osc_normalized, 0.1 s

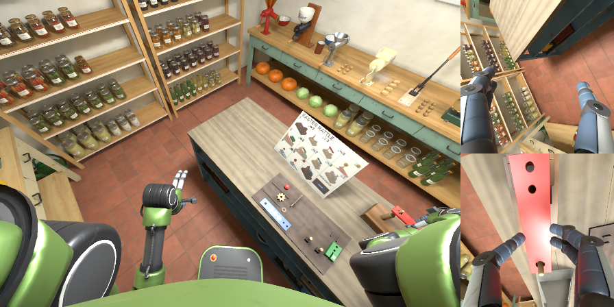R 302 -804 162, -1 2 -100, -57 82 2, 38, tips 0 -28 145, 12 27 146, -12 27 146. L 370 220 271, 69 0 -72, -72 0 -69, 126, tips 0 75 145, 12 -74 147, -12 -74 147. Base. Camera 101 1 987, 54 3 -84, 6 -100 0

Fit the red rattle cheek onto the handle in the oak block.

[-0.001, 0.000, -0.017, 0.000, 0.000, 0.000, 0.62, 0.000, 0.000, 0.000, 0.000, 0.000, 0.000, 0.000, 0.000, 0.000, 0.000, 0.000, 0.000, 0.000, 0.000, 0.000, -1.00, 0.000, 0.000, 0.000, 0.000, 0.000, 0.000, 0.000, 0.000, 0.000, 0.000, 0.000, 0.000]
